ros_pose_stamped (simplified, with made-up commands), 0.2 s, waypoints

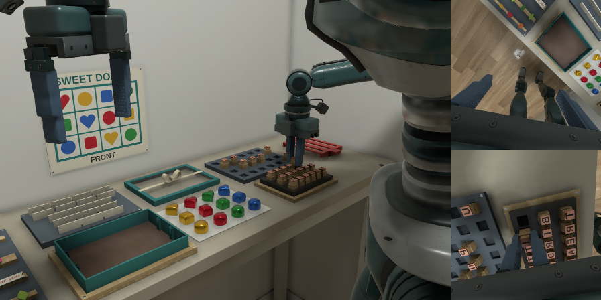R 242 -443 50, 1 0 -100, -87 49 -1, 17. L 384 162 295, 0 0 -100, 0 -100 0, 110. Base. Camera 91 515 398, 32 -89 -32, -94 -34 -1
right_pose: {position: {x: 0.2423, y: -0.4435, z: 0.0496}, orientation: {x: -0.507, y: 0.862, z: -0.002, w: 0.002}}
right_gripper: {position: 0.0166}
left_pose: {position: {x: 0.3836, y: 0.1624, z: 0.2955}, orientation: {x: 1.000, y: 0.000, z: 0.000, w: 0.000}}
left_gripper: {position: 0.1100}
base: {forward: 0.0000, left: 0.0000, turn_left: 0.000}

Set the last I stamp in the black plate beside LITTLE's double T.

right_pose: {position: {x: 0.2423, y: -0.4435, z: 0.0406}, orientation: {x: -0.507, y: 0.862, z: -0.002, w: 0.002}}
right_gripper: {position: 0.0000}
base: {forward: -0.0001, left: -0.0001, turn_left: 0.000}
